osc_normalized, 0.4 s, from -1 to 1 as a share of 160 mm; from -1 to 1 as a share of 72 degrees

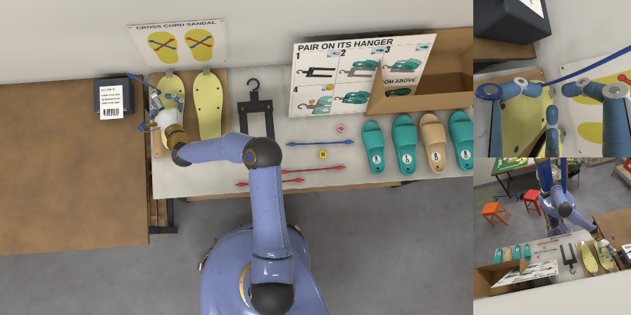R 739 102 844, 94 5 -34, 25 -76 60, 31, tips 0 -24 133, 20 11 133, -21 12 133. Base. Camera 230 20 2160, 16 -6 -98, -37 -93 -1

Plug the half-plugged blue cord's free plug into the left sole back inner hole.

[-0.049, 0.092, 0.120, -0.490, -0.041, 0.100, 0.55, 0.000, 0.000, 0.000, 0.000, 0.000, 0.000, 0.000, 0.000, 0.000, 0.000, 0.000, 0.000]
